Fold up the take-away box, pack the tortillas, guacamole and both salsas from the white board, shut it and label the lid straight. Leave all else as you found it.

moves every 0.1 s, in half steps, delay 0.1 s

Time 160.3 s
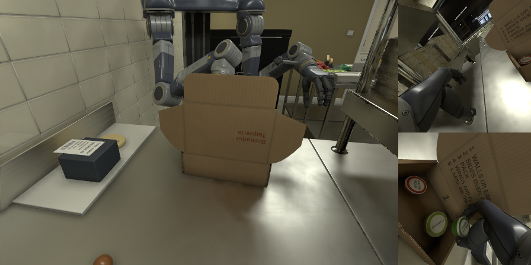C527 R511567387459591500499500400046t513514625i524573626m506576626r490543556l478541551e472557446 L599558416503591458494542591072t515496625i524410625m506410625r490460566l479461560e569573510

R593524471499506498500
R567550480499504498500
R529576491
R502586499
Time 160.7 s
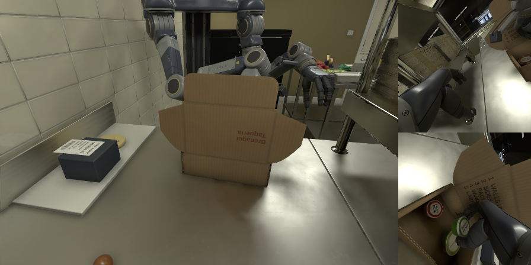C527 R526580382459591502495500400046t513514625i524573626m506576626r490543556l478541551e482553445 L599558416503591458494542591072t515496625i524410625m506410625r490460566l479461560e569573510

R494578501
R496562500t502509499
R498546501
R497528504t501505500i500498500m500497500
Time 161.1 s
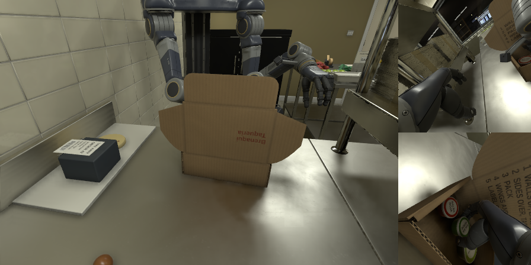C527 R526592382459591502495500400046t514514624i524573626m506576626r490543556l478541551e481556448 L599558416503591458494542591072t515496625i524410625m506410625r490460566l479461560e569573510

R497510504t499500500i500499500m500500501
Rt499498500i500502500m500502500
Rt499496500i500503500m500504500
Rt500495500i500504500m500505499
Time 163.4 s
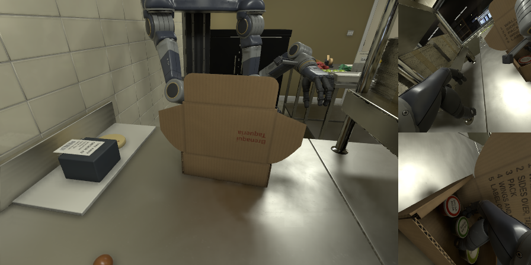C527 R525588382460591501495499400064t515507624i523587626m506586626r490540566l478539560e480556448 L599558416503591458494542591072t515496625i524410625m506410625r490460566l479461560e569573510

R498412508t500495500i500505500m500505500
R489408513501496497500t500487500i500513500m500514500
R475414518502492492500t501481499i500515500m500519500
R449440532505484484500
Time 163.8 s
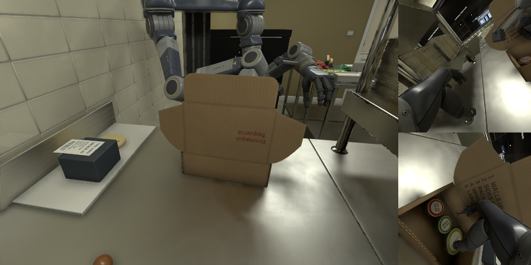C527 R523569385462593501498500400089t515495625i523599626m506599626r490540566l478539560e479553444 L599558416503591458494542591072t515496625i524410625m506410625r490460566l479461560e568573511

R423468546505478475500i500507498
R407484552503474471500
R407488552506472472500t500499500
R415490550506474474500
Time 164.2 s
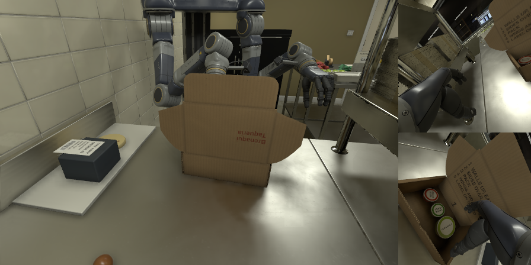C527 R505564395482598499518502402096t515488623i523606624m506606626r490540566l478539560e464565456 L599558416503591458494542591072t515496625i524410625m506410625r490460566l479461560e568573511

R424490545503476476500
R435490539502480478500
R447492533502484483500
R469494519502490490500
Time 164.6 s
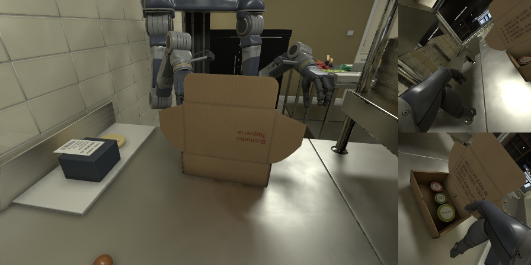C527 R491562403499600499534500406096t515487623i523606624m506606626r490540566l478539560e457570469 L599558416503591458494542591072t515496625i524410625m506410625r490460566l479461560e569573511

hold
hold
hold
R499500503
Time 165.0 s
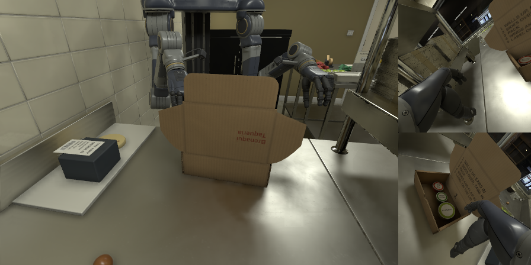C527 R490562403500600499535499406096t515487623i523606624m506606626r490540566l478539560e456571470 L599558416503591458494542591072t515496625i524410625m506410625r490460566l479461560e569573510

hold
Ri500502500m500501500
Rt500494497i500508496m500505497r500499505l501500501
Rt500486492i499515491m499512493r498509529l501500515
Rt501480487i498520486m498520487r496544547l497521541
Rt500482486i498513490m498519486r493581535l490561540
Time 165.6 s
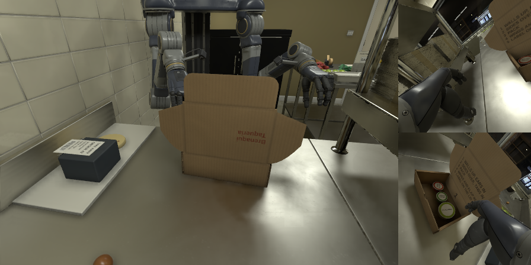C527 R490562403500600500535500406096t516478618i523616618m506614621r490542585l480537569e456571470 L599558416503591458494542591072t515496625i524410625m506410625r490460566l479461560e569573511

Rt503489490i499510491r498580509l490584508
Rt501495495m499506494r502546494l492563487
Rt499499498r503518491l499526484
Rm500501499r502507496l501508492
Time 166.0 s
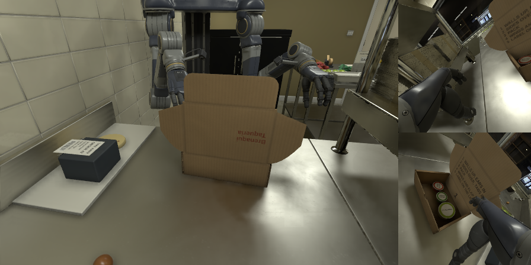C527 R490562403500600500535500406096t517464606i522630607m504630608r487626608l468620589e456571470 L599558416503591458494542591072t515496625i524410625m506410625r490460566l479461560e569573511

R482500505500510500500t498504505i499495505m500495505r501497503l503498502
R449502511500530500500t499504505i499495505m500495505r500497504
R420504516500546500500i500494505m500495505r500495504
R403504518500554500500t500504503i500494504m500494504r500496503
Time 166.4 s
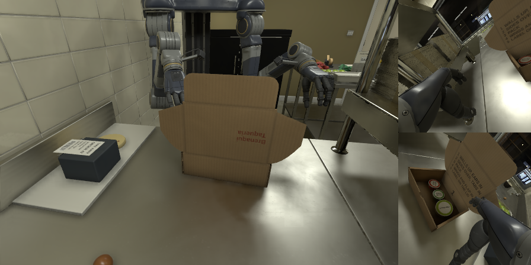C527 R483563405500600500520500402096t515467611i521626611m504626612r487625609l471619591e456572474 L599558416503591458494542591072t515496625i524410625m506410625r490460566l479461560e569573511

R392506519500560500500t500504503
R390506518500564500500m500497502
R390506518499564503500t500500499
R388506519499564503500t500503501i500497502m500498501
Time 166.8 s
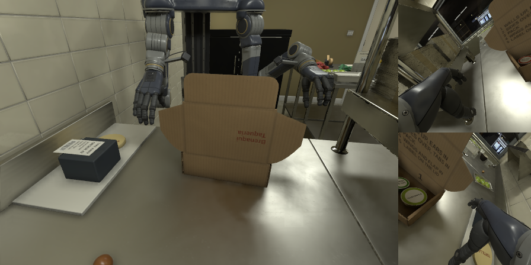C527 R459564408501600499474500403096t515472614i521621614m504621616r488622612l471618591e456573481 L599558416503591458494542591072t515496625i524410625m506410625r490460566l479461560e569573510

R388506519500562500500t500500499i500501500m500499500
R392508519500560500500t500502501i500499500m500499500
R400514517499550503500t500504502i500498500m500499500
R414522514499536503500t500504503i500497501
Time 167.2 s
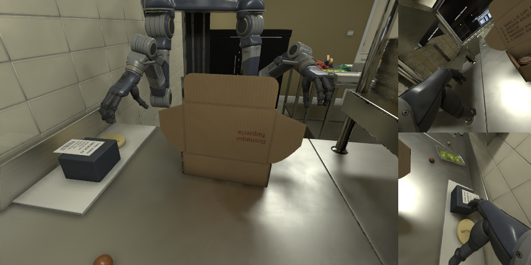C527 R435566411500600499433499425096t515472613i521620615m504620616r488622612l471618591e456574482 L599558416503591458494542591072t515496625i524410625m506410625r490460566l479461560e569573510

R434526513501524502500
R453526509500512500500t500497498i500503499m500502500
R472522506
hold
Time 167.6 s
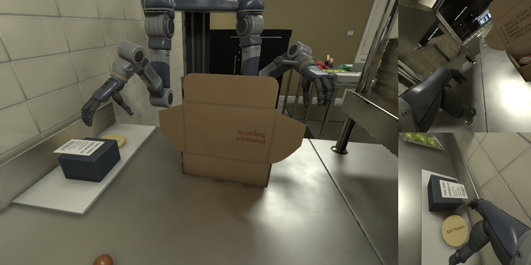C527 R422572413500600499423500436096t515475615i521619615m504621616r488622612l471618591e456574486 L599558416503591458494542591072t515496625i524410625m506410625r490460566l479461560e569573510

hold
R501498502
hold
hold
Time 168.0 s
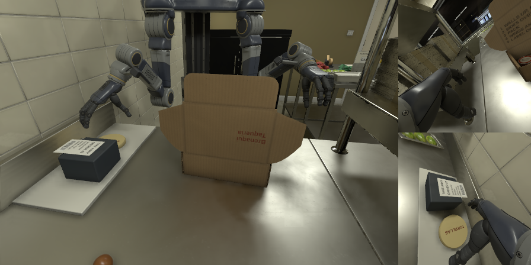C527 R421572413500600499423499436096t515475615i521621615m504621616r488622612l471618591e457574486 L599558416503591458494542591072t515496625i524410625m506410625r490460566l479461560e569573510

R490512503501484502500
R482528505501470502500
R487550505500478500500
R495566503
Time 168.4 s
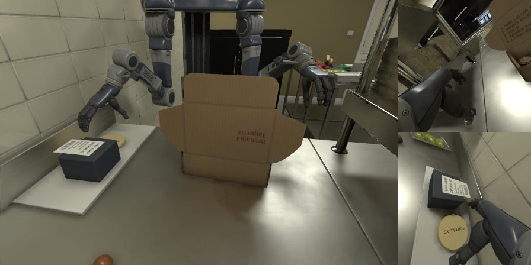C527 R419579414499600500433499426096t515475615i521621614m504621616r488622612l471618591e459574491 L599558416503591458494542591072t515496625i524410625m506410625r490460566l479461560e569573510

R499566503
R501558502
R501546502
R501534502
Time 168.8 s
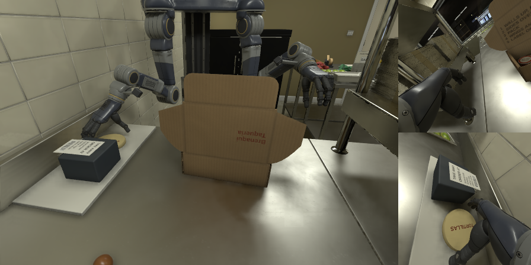C527 R419592414499600500433499426096t515475615i521621614m504621616r488622612l471618591e462574499 L599558416503591458494542591072t515496625i524410625m506410625r490460566l479461560e569573510

R499518503
hold
hold
R501498502t500501501i500496503m500495503r500497503l501496504
Rt500504503r500496503l501495504
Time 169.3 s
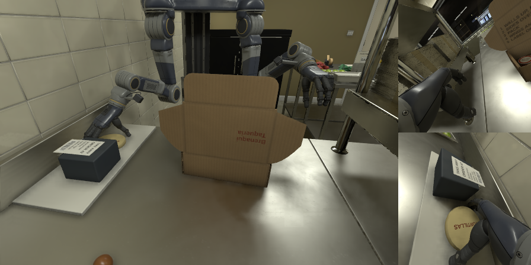C527 R418594414499600499433499426096t515475615i521621615m504621616r488622612l471618591e463574501 L599558416503591458494542591072t515496625i524410625m506410625r490460566l479461560e569573510

Ri500495503m500495503r500495503l501495504
Ri500495503m500495503r500495504l500495504
Ri500496503m500496503r500496503l500496503
Ri500496503m500496503r500495503l500495504
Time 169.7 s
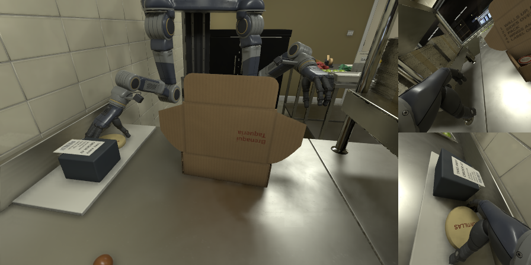C527 R419594414499600499433499426096t515479618i521615619m504615620r488616617l472611597e463574501 L599558416503591458494542591072t515496625i524410625m506410625r490460566l479461560e569573510

Rt500502501i500496503m500495503r500494503l500495504
Rt500503502i500494503m500494503r500494503l500495503
Rt500503502i500494503m500493503l500495503
Rt500504503i500498501m500493503r500496502l500496502
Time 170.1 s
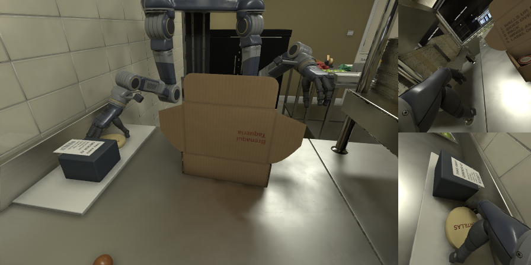C527 R418594413499600499433498426096t515481619i521610622m504613623r488609620l472605602e463574501 L599558416503591458494542591072t515496625i524410625m506410625r490460566l479461560e569573510

Rt500505503m500493502r500496501l500499501
Rt500506503m500492502r500496501
R499504503502500499500t500503501r500495500
Rr500499500l500498501
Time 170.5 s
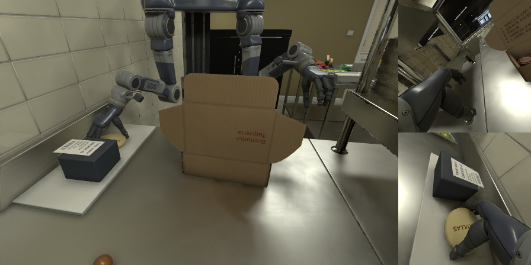C527 R418593413498600499433498426096t515484622i521609623m504609624r488604621l472603603e463574501 L599558416503591458494542591072t515496625i524410625m506410625r490460566l479461560e569573510

Rm500494501l500497502
R502506504r500501500
Rt500503501i500499500m500499500r500499500l500501500
Rt500507502i500497501m500498500
Rt500511503i500495502m500496501r500497501
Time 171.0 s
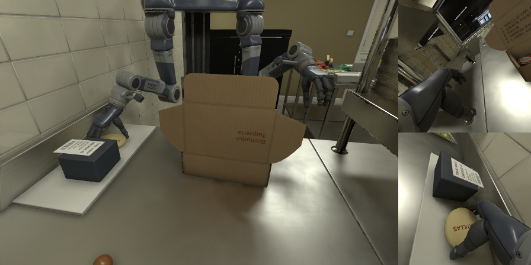C527 R419594414498600499433498426096t515485622i521608623m504610624r487605621l472602604e463574501 L599558416503591458494542591072t515496625i524410625m506410625r490460566l479461560e569573510

R499504503t500514503i500494502m500494501r500496501
hold
Rt500516504i500490503m500490502l500498501
Rl500497502
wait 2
R499504503
R499502503
hold
R500496504
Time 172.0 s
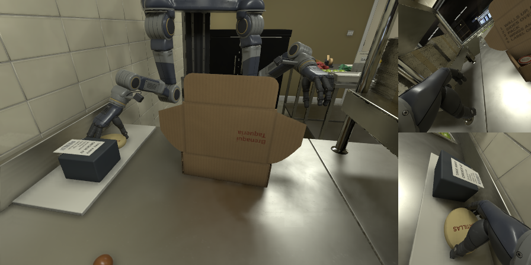C527 R418593413498600499433498426096t515486622i521606624m504608624r487604621l472599605e463574500 L599558416503591458494542591072t515496625i524410625m506410625r490460566l479461560e569573510

R502480504
R501456502
R500434500
R501418502
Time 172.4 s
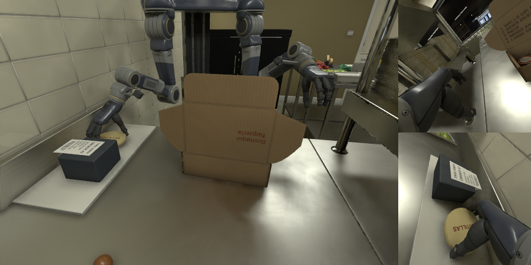C527 R419587414499600499433499426096t516485622i521606624m504607625r487604621l472599605e461574496 L599558416503591458494542591072t515496625i524410625m506410625r490460566l479461560e569573510

R512410498500492500500t499517504i499493502m500493501r501497501
R532416492500480500500e464498442
R562450485500462500500
R586484479502448499500
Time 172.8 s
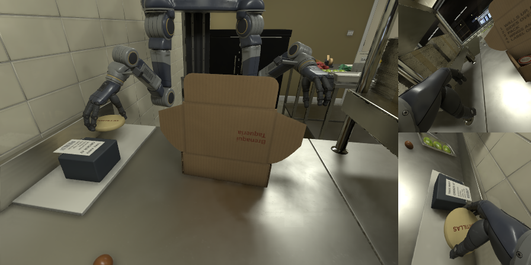C527 R424569412498600499441498419096t516485622i521606624m504607625r487604622l472599605e455574486 L599558416503591458494542591072t515496625i524410625m506410625r490460566l479461560e569573510

R601498473502442499500
R603500472500440500500
R601500473499440498500
R600500474499440498500
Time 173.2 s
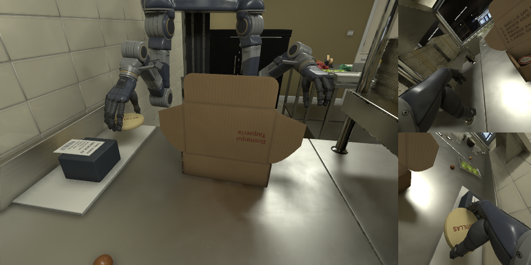C527 R446569406499600499483499402096t516485622i521606624m504607625r487604622l472599605e455574484 L599558416503591458494542591072t515496625i524410625m506410625r490460566l479461560e569573510

R600500474499442498500
R600500474499442498500
R600500474500440500500t498516504m501493501r501498500
R600500474500440500500
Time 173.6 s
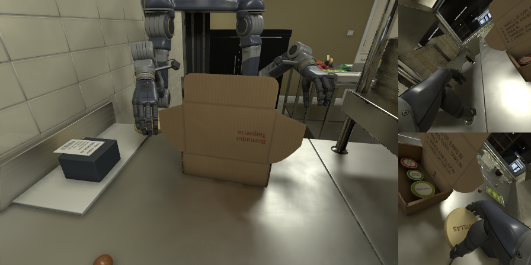C527 R468570400500600499528499404096t516485622i521606624m504607625r487604622l472599605e454573477 L599558416503591458494542591072t515496625i524410625m506410625r490460566l479461560e569573510

R599500472499442498500
R599500472499442498500
R600500474499440498500
R600500474499440498500
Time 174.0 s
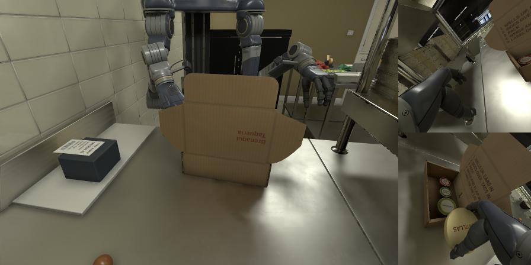C527 R491570394500600499568500426096t515485622i521606624m504607625r488604621l472599605e454569465 L599558416503591458494542591072t515496625i524410625m506410625r490460566l479461560e569573510

R599502472499442498500
R593508475499446498500
R568534482499460498500
R537560489499478498500t500517504r500497501
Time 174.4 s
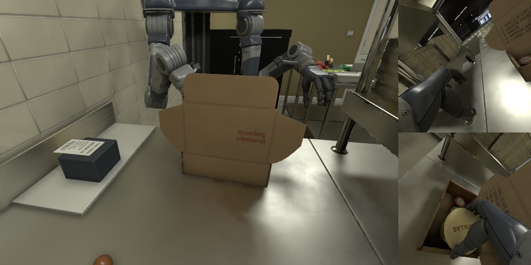C527 R512572389500600500592500462096t515485622i521606624m504607625r488604621l472599605e457563453 L599558416503591458494542591072t515496625i524410625m506410625r490460566l479461560e569573510

R512566498499490498500
R501558502500498500500
R496544502
R498530501t500512503i499495502m500494501r501498500
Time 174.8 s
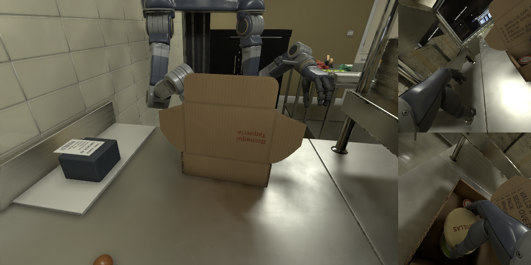C527 R515586388500600500595500468096t515486622i521606624m504607625r487604622l472599605e457565456 L599558416503591458494542591072t515496625i524410625m506410625r490460566l479461560e569573511

R499516503t500504501i500498500m500498500r500499500
Rt500499500i500500499m500501500r500501500l500501500
R498506501500500500500t500499499i500504498m500503499r500502500l500502499
Rt500497498m500504498r500504499l500503499
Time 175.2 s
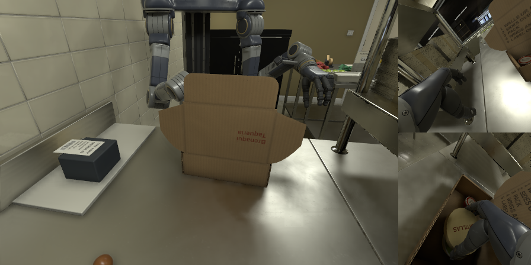C527 R515588388501600499595499468096t515482621i521607624m504608624r487605622l472599605e457566457 L599558416503591458494542591072t515496625i524410625m506410625r490460566l479461560e569573510

R496504502t500497498i500506497m500505497r500505498l500504498
Rt500495496i500508494m500507495r500510495l501509494
Ri500505495m500505497
Ri500505495
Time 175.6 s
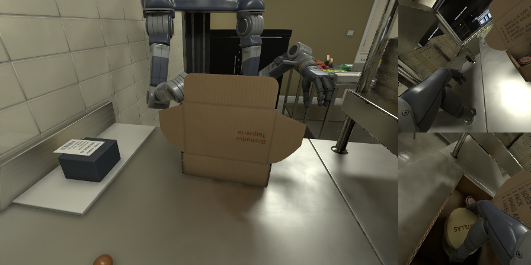C527 R515589388501600500595499468096t515478618i521613621m504615620r487613618l473605602e457566457 L599558416503591458494542591072t515496625i524410625m506410625r490460566l479461560e569573510

Rt500501500i500502499l499505497
Rt498502501m500499501l499504497
Rt499501501i500499501
Rt501500500m500499500l499504497
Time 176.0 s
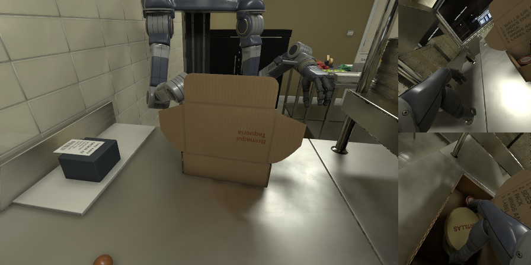C527 R515589388501600500595499468096t514479618i521616618m504616620r487616616l473608600e457566458 L599558416503591458494542591072t515496625i524410625m506410625r490460566l479461560e569573510

Rt501500500l499504497
hold
Rl499503497
hold
R499494503t500504502i500497502m500497502r500495503l500495504
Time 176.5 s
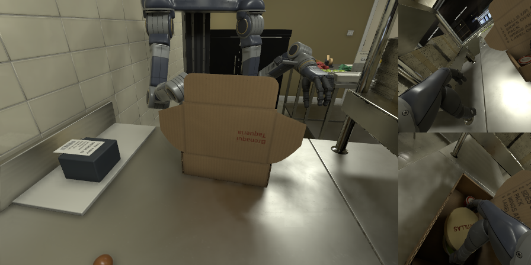C527 R515589388501600500595499468096t515479618i521615619m504615620r487616616l472610598e457566457 L599558416503591458494542591072t515496625i524410625m506410625r490460566l479461560e569573510

R499472503t500504503i500491506m500496503
R499448503i500494504m500496503r500495503
R501426502t500504503i500494504m500496503r500495503
R499410503499504498500t500505503m500495503r500496502e496478463
